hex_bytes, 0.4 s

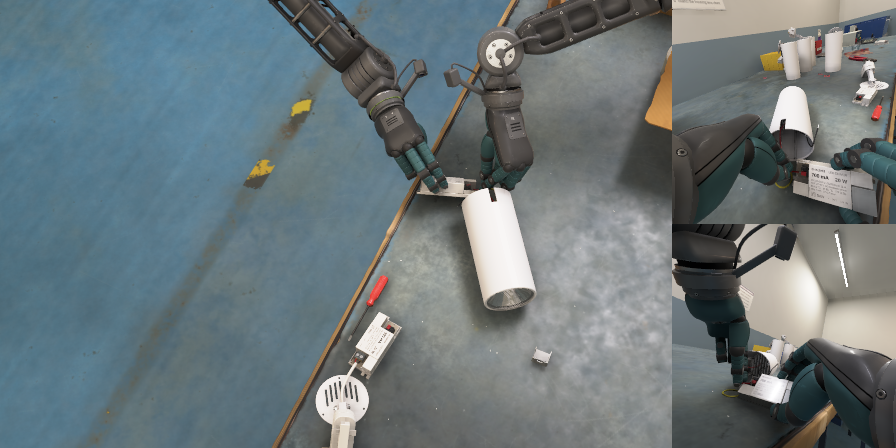R 66 1320 820, 48 63 -61, -1 -69 -72, 34, tips 15 22 124, 23 71 125, 7 71 125, -10 43 56. L 145 1320 803, -31 93 -22, -48 6 88, 0, tips 10 -42 124, 19 -47 124, 6 -44 70, -10 -41 62. Base. Camera 1352, -7 87 49, 100 8 0

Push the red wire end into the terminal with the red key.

800800800800800800CD380D7F480C8008008008008008008008008007EE7FA80794277FB11FFF80384F80F7F07AE80F80A80081A800800800800800800
